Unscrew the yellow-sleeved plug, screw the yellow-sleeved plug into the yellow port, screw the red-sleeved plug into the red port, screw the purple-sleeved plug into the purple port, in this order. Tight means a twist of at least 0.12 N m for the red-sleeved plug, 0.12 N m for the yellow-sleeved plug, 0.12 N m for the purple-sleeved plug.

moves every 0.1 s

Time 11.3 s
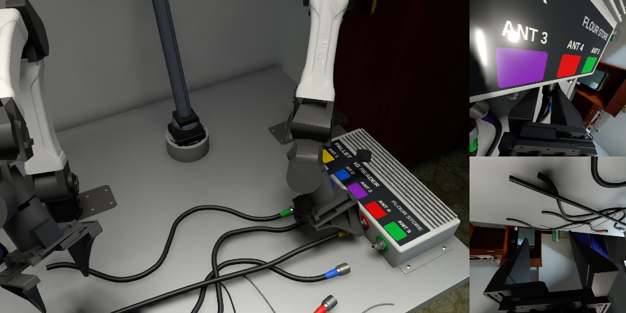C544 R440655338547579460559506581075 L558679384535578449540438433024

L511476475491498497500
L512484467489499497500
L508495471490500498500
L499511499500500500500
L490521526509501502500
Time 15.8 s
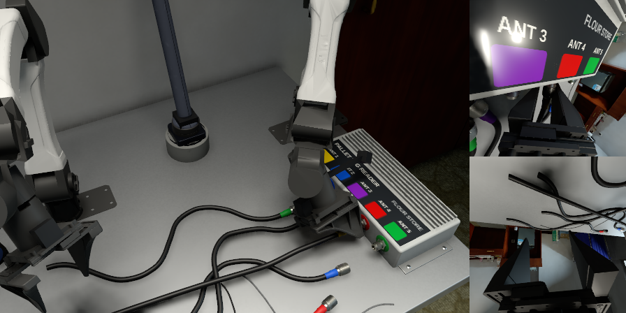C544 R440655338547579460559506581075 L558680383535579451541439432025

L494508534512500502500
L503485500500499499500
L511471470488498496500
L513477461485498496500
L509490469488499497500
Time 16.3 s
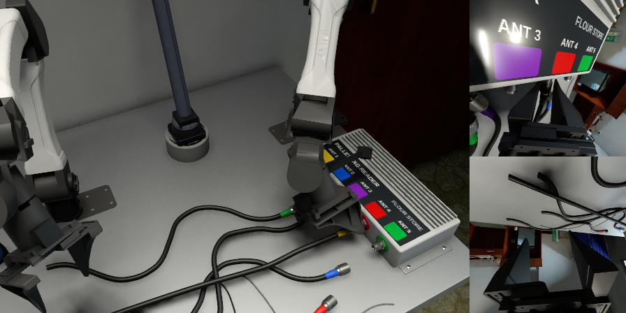C544 R440655338547579460559506581075 L559677382537579451541438433024

L499512501500501501500
L489527532512502504500
L488521540514502504500
L493508535513500503500
L502486501500499499500
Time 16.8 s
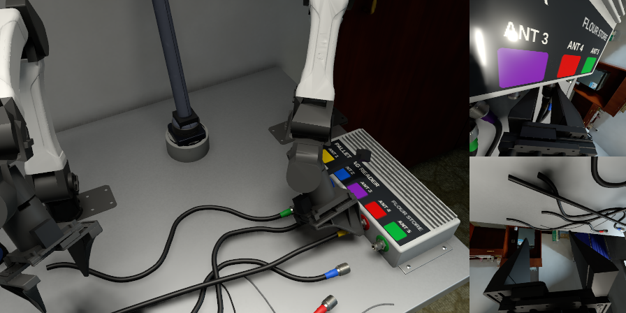C544 R440655338547579460559506581075 L558679384535578449540438433024

L509471470489498496500
L511478462486498496500
L507490469488499498500
L497511500500501502500
L489526531512502505500
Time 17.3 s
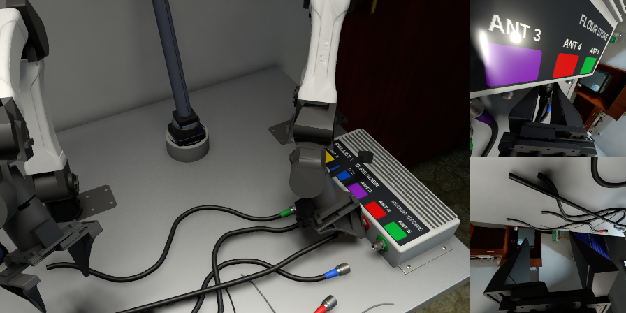C544 R440655338547579460559506581075 L560679382537579451542439433023

L489523539515502504500
L494515536514500503500
L499503518508500501500
L502496503503500500476
L503496500502500500500
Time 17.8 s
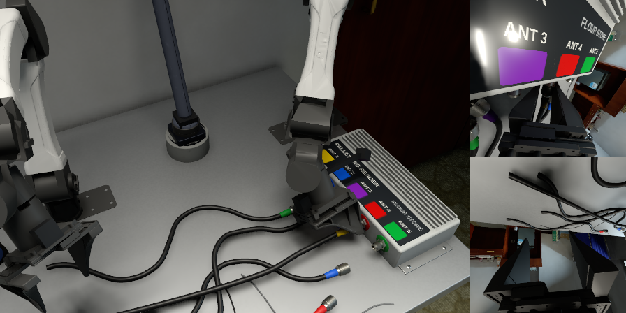C544 R440655338547579460559506581075 L559678383537578449540437433019

L500500502
hold
L498501502
L495500499501500501500
L492500497500500502500
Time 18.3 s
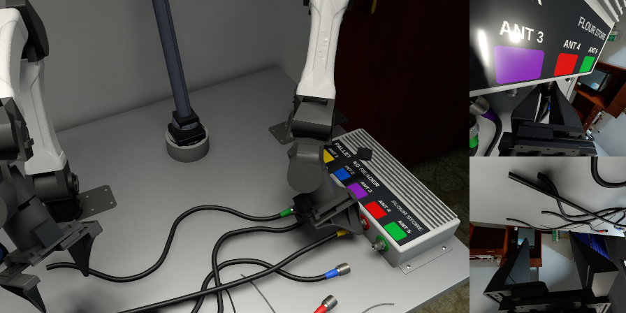C544 R440655338547579460559506581075 L558678383536579450540438432019

L490500495
L491500496
L494500497
hold
hold
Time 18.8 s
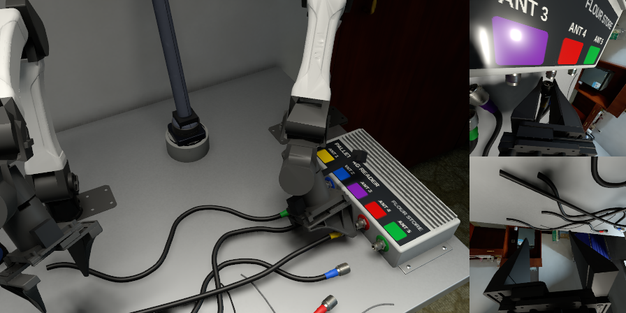C544 R440655338547579460559506581075 L555678382534579450541439432019

L499498500
L495493504500499500500
L489488510502499501500
L484489523504499502500
L480495536506499502500
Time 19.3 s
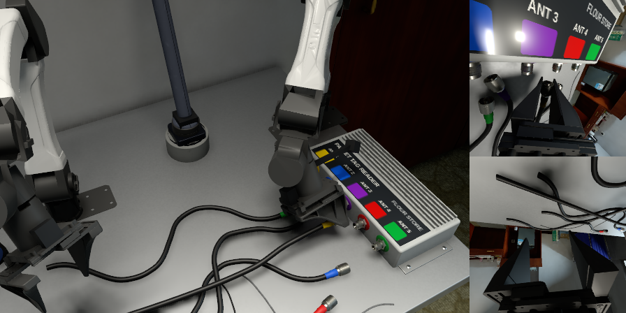C544 R440655338547579460559506581075 L550675388533582454542443429019

L478498545506499501500
L478499546506499500500
L478500547505499499500
L479502546505499498500
L482504543505499497500
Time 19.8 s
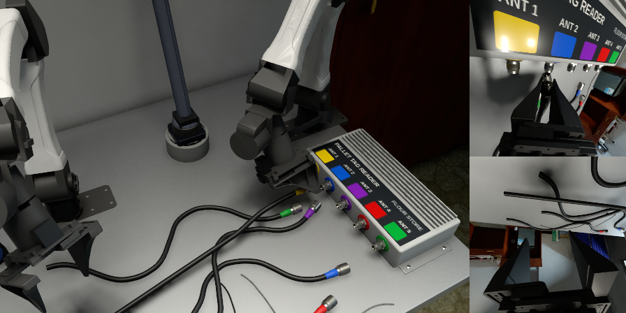C544 R440655338547579460559506581075 L539676409533587463544451425019

L487507538504499496500
L494506528
L501504517
L503502508
hold
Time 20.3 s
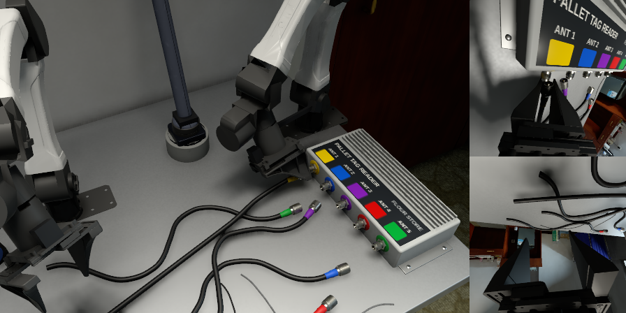C544 R440655338547579460559506581075 L536679419535587466543453423019

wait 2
L499501502501500500500
L497502505503500500500
L499502505
L502500503
L505499503
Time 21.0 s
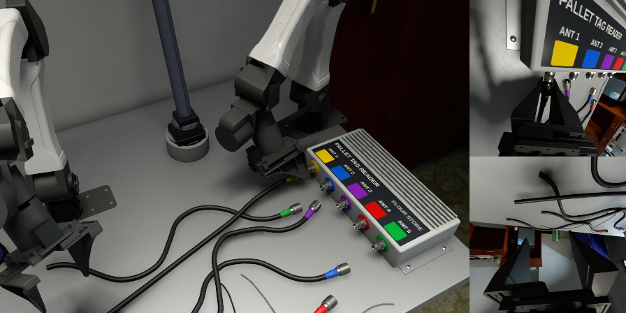C544 R440655338547579460559506581075 L536680421535588468544454422019

L506499503501501499500
L506499503
L506499503501501498500
L505499503
hold
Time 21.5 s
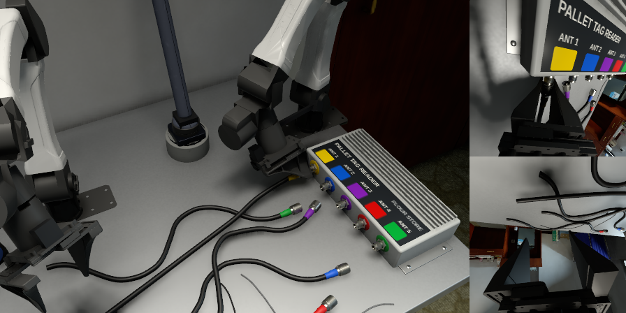C544 R440655338547579460559506581075 L537680421535588468543454422019

hold
hold
L504498502501500500500
L503498502500500502500
L504498502499500503500
L505498503500500502500
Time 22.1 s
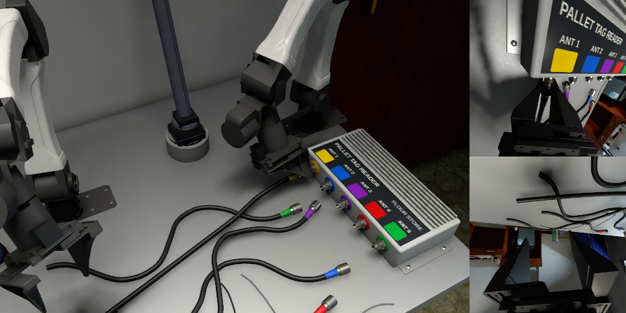C544 R440655338547579460559506581075 L538679421532589467546455423019

L507498505507500503500
L508498507514501504500
L507498507519501505500
L507499508520501505500
L507498508520501505500
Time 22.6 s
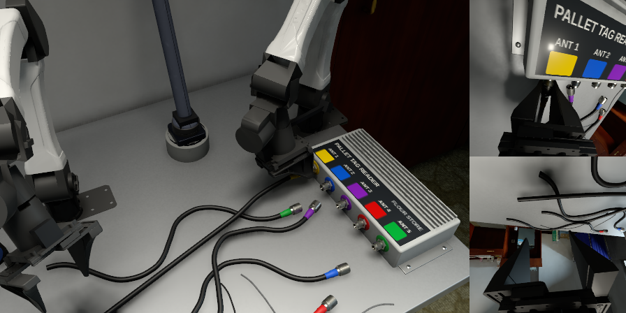C544 R440655338547579460559506581075 L538680422521596483549475417019

L507498507518501505500
L507498507513501502500
hold
hold
L507498506504500497510
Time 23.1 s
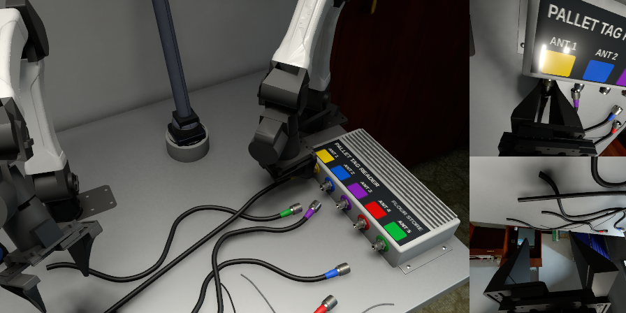C544 R440655338547579460559506581075 L538680422513599496550490414019

L507498506504500497504
hold
L504498503501501497500
L502499505502501499500
L492501517505499504500
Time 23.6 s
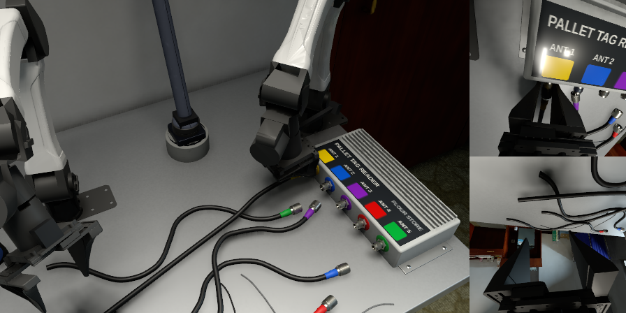C544 R440655338547579460559506581075 L539679423515599499550492414023

L483504529509498509500
L485507530508497508500
L489510523506496506500
L496504491496498502500
L504494460486501498500
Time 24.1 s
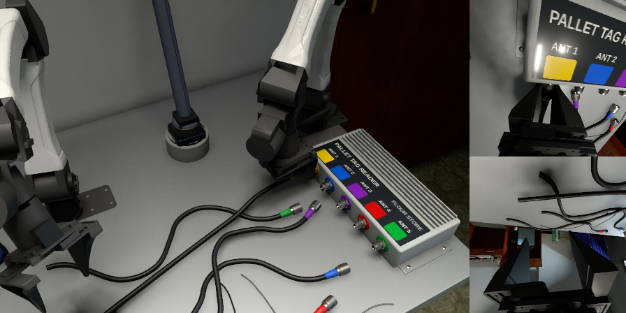C544 R440655338547579460559506581075 L538681422515598491548485414023

L505485459483501497500
L501480472484502497500
L492489503496500502500
L485503533509498505500
L488515535511498504500
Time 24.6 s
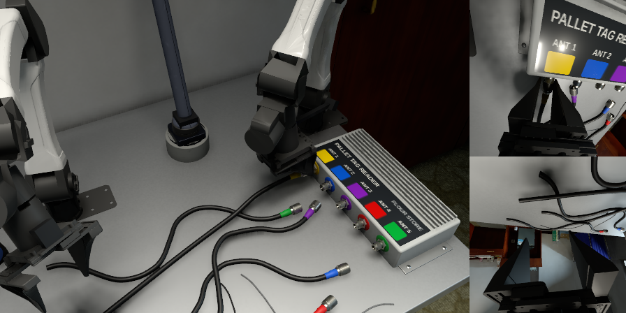C544 R440655338547579460559506581075 L537677423515598489549483414025

L494520524507497503500
L503508493497498500500
L510493464487500496500
L508482463485501495500
L503477475
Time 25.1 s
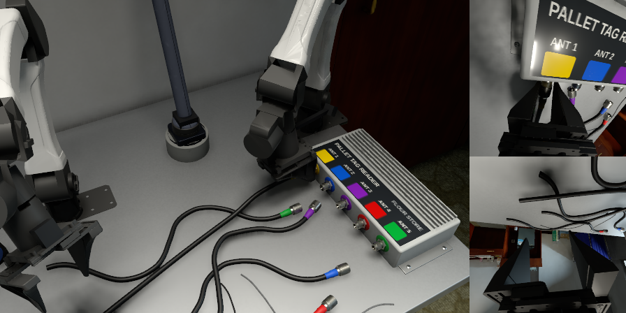C544 R440655338547579460559506581075 L539680420518597485550478416025

L493488505496501500500
L487505532507499504500
L490518533510498504500
L495522522507497503500
L504509493498498499500
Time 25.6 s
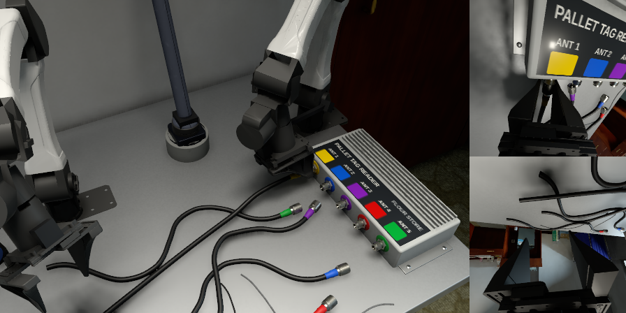C544 R440655338547579460559506581075 L537680422519596479547473416024

L510491468488499495500
L509480468485500494500
L503476480
L494490507497501500500
L489508532509499504500
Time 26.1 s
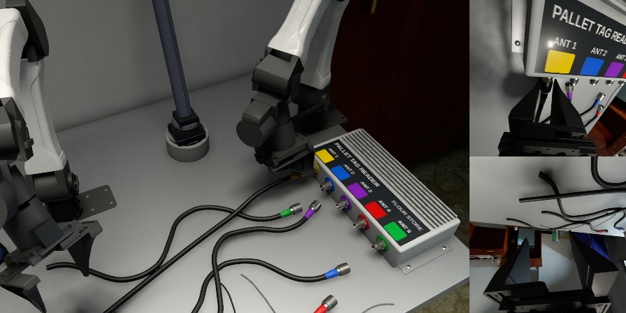C544 R440655338547579460559506581075 L537677422520595476549469418023

L492519532512498505500
L498522522511498504500
L506508494501499500500
L512489469491500495500
L509478469488500495500
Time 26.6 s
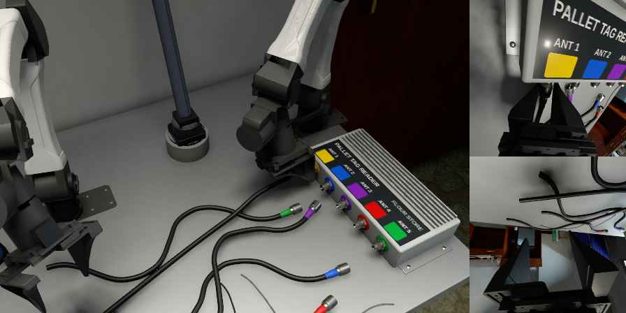C544 R440655338547579460559506581075 L538681420521594475548467419025

L503476480490501496500
L494489507499501501500
L487507531509499505500
L490519531512499505500
L496522521511498504500
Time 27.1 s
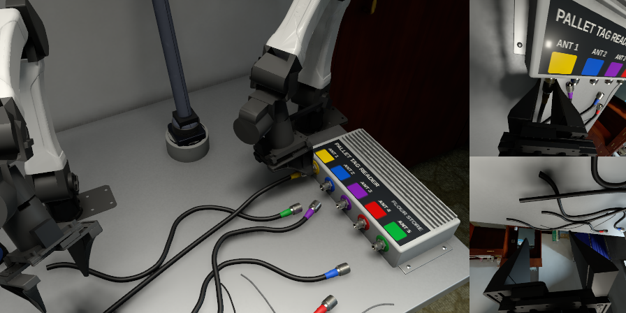C544 R440655338547579460559506581075 L537679423521595475547468418025

L504509493501499500500
L510490469490500496500
L508479469487501496500
L502477480490501497500
L493490507500501501500
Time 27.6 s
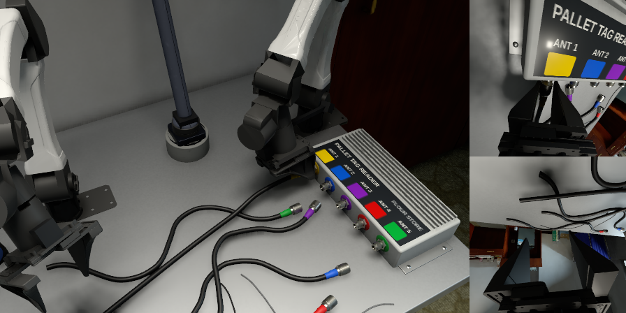C544 R440655338547579460559506581075 L538678421521595476549469419024

L488508532510499505500
L491519532512499505500
L496522521511498504500
L505508494501499500500
L511489469490500497500
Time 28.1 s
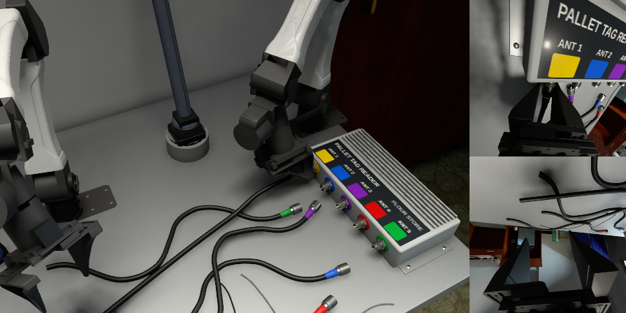C544 R440655338547579460559506581075 L538681421522594475547467418023

L509478469488500496500
L502476480490501497500
L494489507500501501500
L488507531509500505500
L491518531512499505500
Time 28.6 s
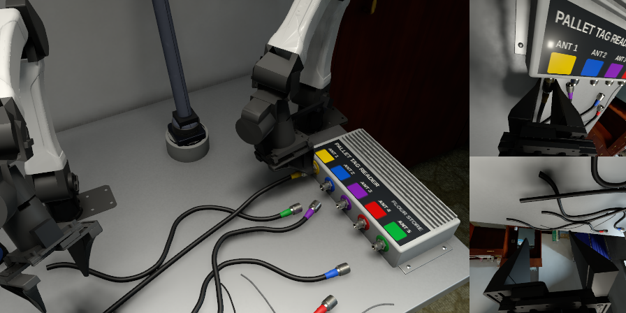C544 R440655338547579460559506581075 L537677423520595477549470418024

L496522521511498504500
L504508493501499500500
L510490468490500496500
L508479468487501496500
L502476480489501497500
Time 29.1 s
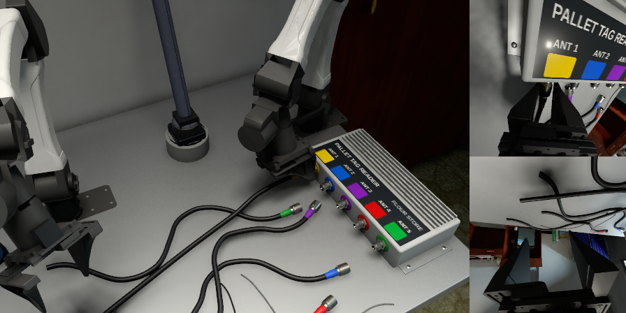C544 R440655338547579460559506581075 L539679420522595476549468419025

L494490507499501501500
L488508531510499505500
L491520531512499505500
L496522521511498504500
L504508493501499500500
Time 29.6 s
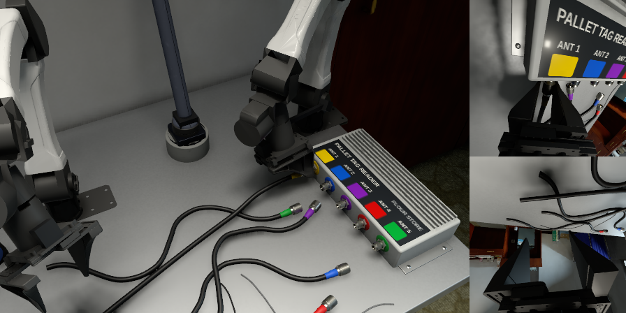C544 R440655338547579460559506581075 L537680422521595475547468418024

L510490468490500496500
L508482467488501496500
L503481475
L499489490493502498500
L496498503498501500500
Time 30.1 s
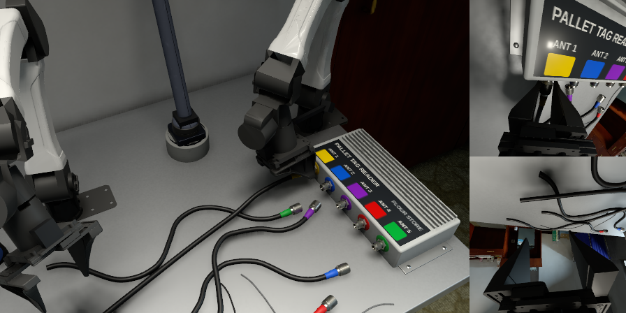C544 R440655338547579460559506581075 L538678421521595476548469418023

L497502504500500500500
L500502503
hold
L501500500
L500501503501500500500
L496504518507499503500
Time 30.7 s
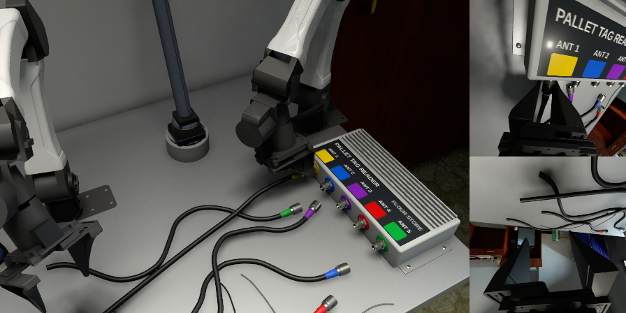C544 R440655338547579460559506581075 L537679422521595476548469418023

L493509531513498505500
L494514531513497505500
L497516522511497505500
L504504495501498501500
L510488470491499497500
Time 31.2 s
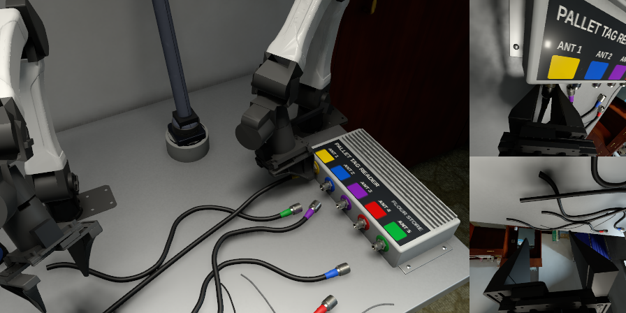C544 R440655338547579460559506581075 L538681422521594475547468418023

L507478469488500496500
L502476480490501497500
L493490507499501501500
L487508531509499505500
L491519532512499505500
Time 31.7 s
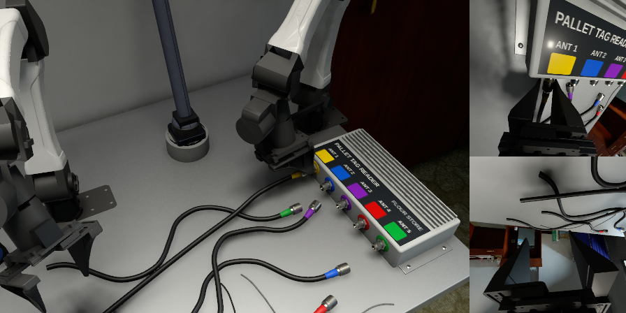C544 R440655338547579460559506581075 L537677423520595476548469418025

L496522521511498504500
L505509493501499500500
L510491467490500496500
L508480467488501496500
L503477479489501497500
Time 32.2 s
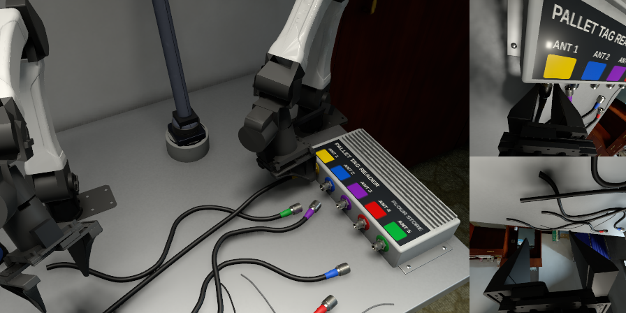C544 R440655338547579460559506581075 L539680420522595476549468419025

L494489507499501501500
L488507532509500504500
L491518532512499504500
L496522522511498504500
L505508494501499500500
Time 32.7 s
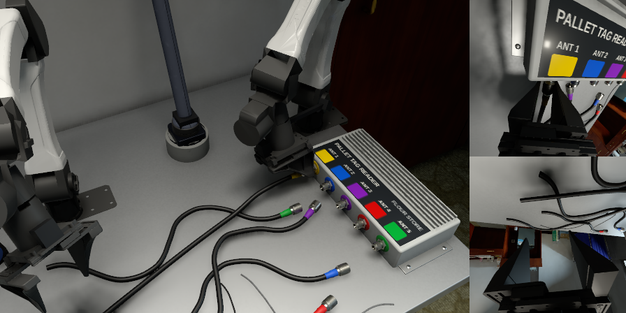C544 R440655338547579460559506581075 L537680423521594475547467418024

L510491469490500497500
L508482467488500496500
L504481475489501496500
L499488490493502498500
L497497503498502500476
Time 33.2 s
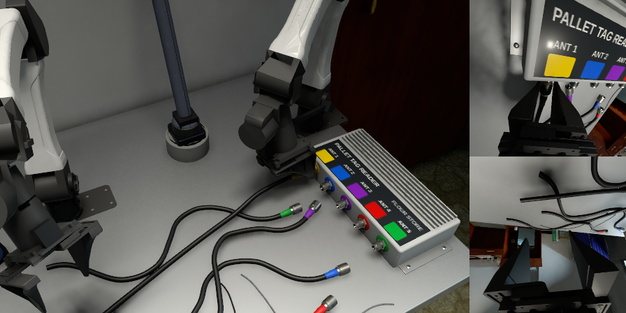C544 R440655338547579460559506581075 L538679421521595476549469419023

L498501505500501499500
hold
hold
L502500502502500500500
L501501502507500503500
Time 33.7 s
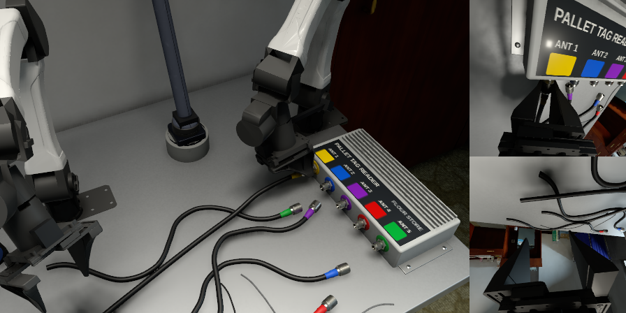C544 R440655338547579460559506581075 L538679422520595476548469418019

L500502503513501507500
L499502503517502509500
L499502503519502509500
L499501504519501509500
L499501504518501510500
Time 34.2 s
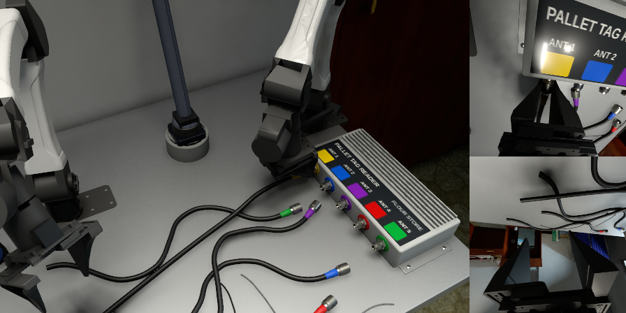C544 R440655338547579460559506581075 L538679422509600498549494413019

L499501503518501510500
L499501503518501510500
L499500502518501510500
L499500502518501510500
L499500502518501510500
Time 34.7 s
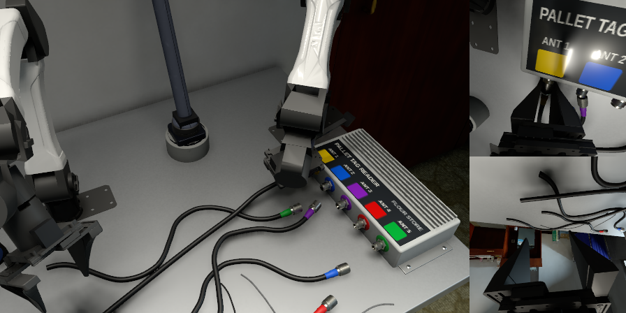C544 R440655338547579460559506581075 L538679423495597523548523415019

L499500502516501509500
L498500501511501507500
hold
hold
L499500500500500501511
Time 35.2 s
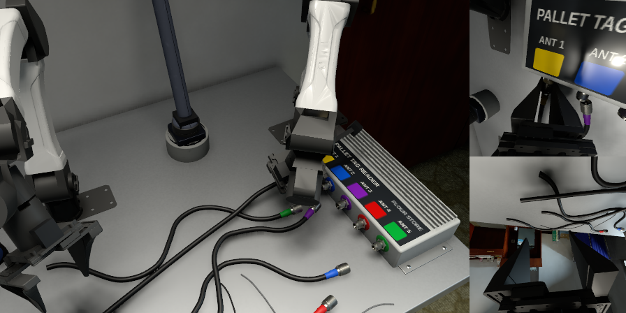C544 R440655338547579460559506581075 L538679424487591540544542420019

hold
L499500500
hold
L499498499500500501506
L501488497500500500500
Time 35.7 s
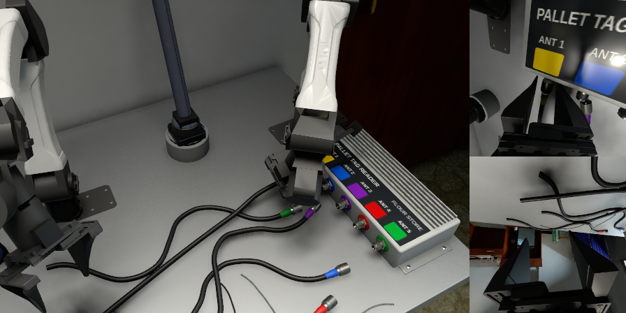C544 R440655338547579460559506581075 L538679423487591540544542420036

L504477493499500498500
L504474480496500495500
L503479465493499493500
L501489452490497491500
L501496445489496491500
